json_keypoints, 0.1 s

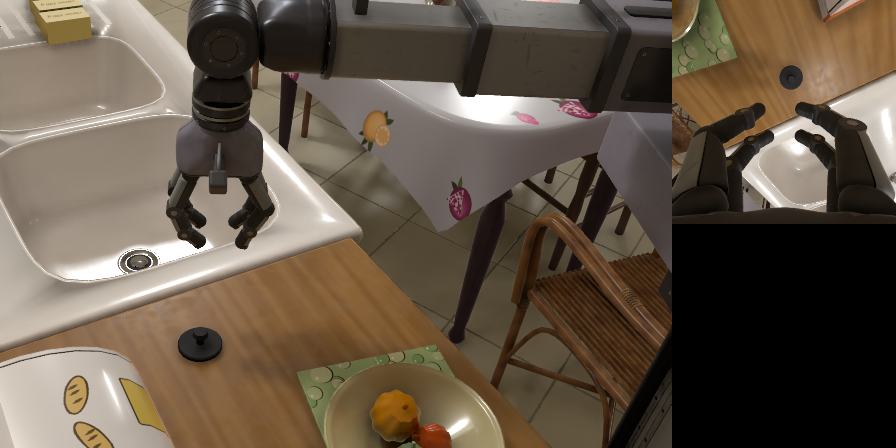R 43 715 1051, 0 0 -100, 0 100 0, 32, tips 18 -28 146, 18 21 146, -18 21 146, -18 -20 146. Camera -678 728 1637, 77 -16 -62, -11 -99 12
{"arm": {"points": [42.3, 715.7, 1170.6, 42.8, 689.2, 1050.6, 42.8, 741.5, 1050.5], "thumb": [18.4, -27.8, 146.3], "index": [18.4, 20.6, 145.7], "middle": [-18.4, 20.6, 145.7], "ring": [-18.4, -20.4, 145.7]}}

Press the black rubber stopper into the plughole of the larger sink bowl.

{"arm": {"points": [22.6, 733.2, 1170.6, 22.6, 712.5, 1050.6, 22.6, 753.8, 1050.6], "thumb": [18.4, -18.8, 144.4], "index": [18.4, 12.6, 143.7], "middle": [-18.4, 12.6, 143.7], "ring": [-18.4, -12.4, 143.7]}}
